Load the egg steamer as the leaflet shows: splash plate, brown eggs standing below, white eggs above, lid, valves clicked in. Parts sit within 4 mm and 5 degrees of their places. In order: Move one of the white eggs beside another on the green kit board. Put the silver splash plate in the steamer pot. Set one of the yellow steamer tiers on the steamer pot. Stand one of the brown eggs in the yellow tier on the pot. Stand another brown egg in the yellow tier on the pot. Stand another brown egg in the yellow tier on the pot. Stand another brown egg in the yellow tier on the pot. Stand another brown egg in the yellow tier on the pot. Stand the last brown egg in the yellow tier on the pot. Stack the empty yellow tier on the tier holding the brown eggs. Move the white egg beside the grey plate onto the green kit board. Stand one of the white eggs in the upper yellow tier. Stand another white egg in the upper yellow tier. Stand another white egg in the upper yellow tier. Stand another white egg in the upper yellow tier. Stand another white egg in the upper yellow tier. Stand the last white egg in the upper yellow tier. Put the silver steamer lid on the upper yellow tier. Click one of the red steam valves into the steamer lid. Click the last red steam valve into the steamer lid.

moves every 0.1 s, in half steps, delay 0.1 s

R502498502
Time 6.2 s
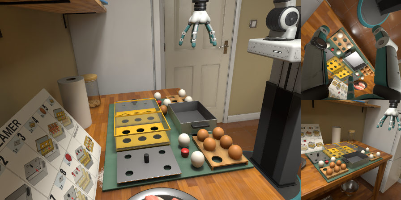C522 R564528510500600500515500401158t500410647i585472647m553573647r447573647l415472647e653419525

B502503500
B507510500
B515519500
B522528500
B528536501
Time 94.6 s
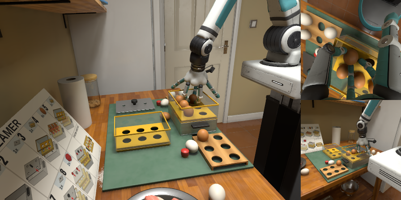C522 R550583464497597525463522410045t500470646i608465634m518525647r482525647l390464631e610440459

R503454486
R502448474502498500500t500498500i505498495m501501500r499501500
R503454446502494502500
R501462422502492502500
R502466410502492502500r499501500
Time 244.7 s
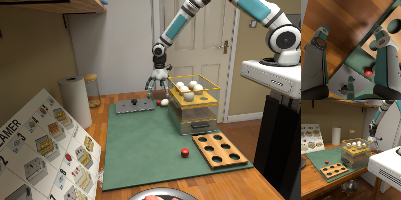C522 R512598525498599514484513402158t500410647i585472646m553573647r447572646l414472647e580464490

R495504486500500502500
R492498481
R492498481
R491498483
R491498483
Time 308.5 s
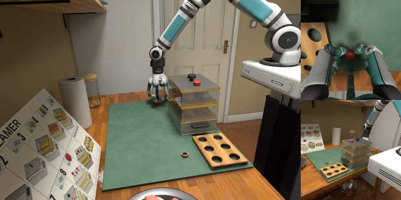C522 R510602501500600500430500571040t500472646i527491647m517523647r483523647l473491647e577464482

R502508500
hold
hold
Rt500503500i496501500m498497500r502497500l503501500
Rt500505500i495502500m497496500r503496500l505502500
Ri495502500m497496500r503496500
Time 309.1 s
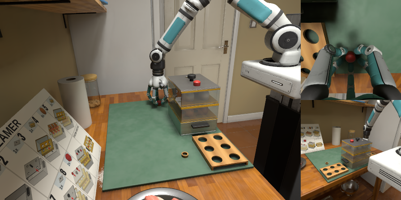C522 R510603501500600500430500571036t500474646i524492647m515521647r485521647l475492647e577465483

Rt500505500i495502500m497496500r503496500l505502500
Rt500505500i495502500m497496500r503495500l505502500
Rt500505500i495501500m497496500r503495500l505502500
Rt500505500i494502500m497495500r504495500l505502500
R502500500t500501500i498500499m499498499r502498499l502501499
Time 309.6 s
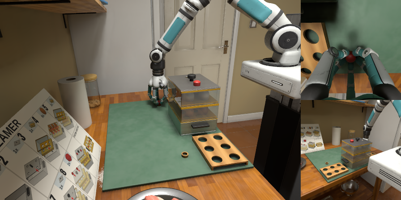C522 R510603501499600500430500571024t500480648i519494648m512516648r488516648l480494648e577465483

Rt500512493i482506489m489486490r511485489l518506489
Rt500523485i468510476m481474477r520473476l532510477
Rt500530478i461513465m476467466r525466465l539513466
Ri462512466r524467466
Rt500528480i462512467m477468468
Rt500523485i468510475m480473475r521471473l533510475
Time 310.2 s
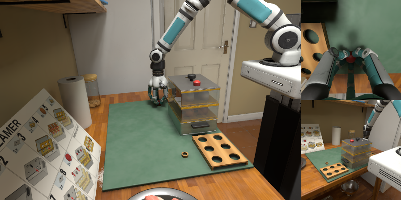C522 R510603501500600500430500571021t500482646i517495646m511515646r489515647l482494646e577465483

Rt500519488i472509480m482476480r518474478l529509480
hold
hold
R502482500
R502466500
R504454498
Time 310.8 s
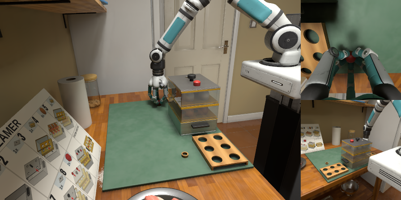C522 R510601501499600500430500571021t500482646i517495646m511515646r489515647l482494646e578463482

R506446497
R506426495
R511410491
R511400489t500521487i470509479m481475478r520473476l530511478
R511396489t500524484i467510474m479472474r522470472l534512473
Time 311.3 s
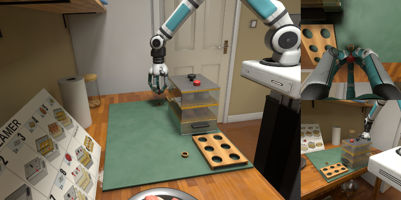C522 R512581499499600500430499571021t500482646i517495646m511515646r489515647l482494646e590452478

R513394487t500527481i464511470m477470469r523468467l537513469
R516396483t500528480i463512468m477468468r524466465l538513467
R527404472500498498500
R540418459
R551440442
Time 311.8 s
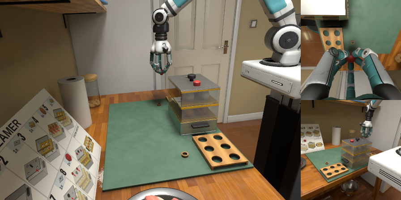C522 R517554493499600500429499571021t500482645i517495646m511515646r489515646l482494646e606441472

R562464429
R569482424
R571494424
R567500425
R560502433
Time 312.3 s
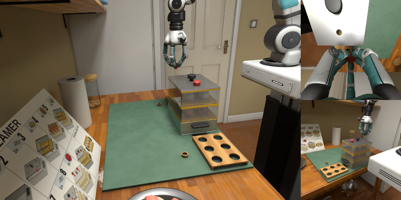C522 R534547473499600501429499571021t500482645i517495646m511515646r489515646l482494646e625435465

R542512455
R524524478
R509522493
R502512498
hold
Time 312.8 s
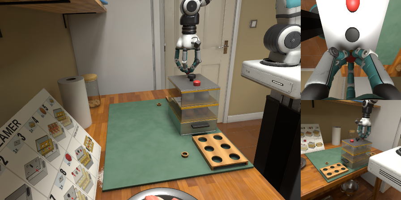C522 R542551464500600501429499571021t500482645i517495646m511515646r489515646l482494646e629435464

hold
hold
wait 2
R502500504
hold
Rt500527481m476469468
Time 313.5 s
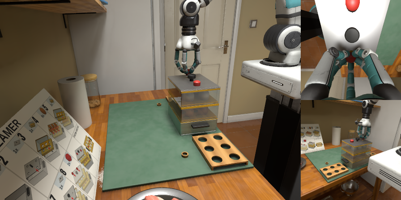C522 R542552464500600500429500571021t500482645i517495646m511515646r489515646l482494646e628435464

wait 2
R500500502
R500506500
R500508498
R500508500
R500508502
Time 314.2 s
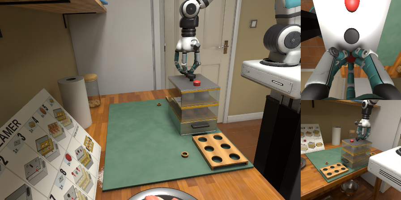C522 R542553464500600500429500571021t500482645i517495646m511515646r489515646l482494646e627435464

R502508502
R502510502
R502512502
R502514502
R502516502
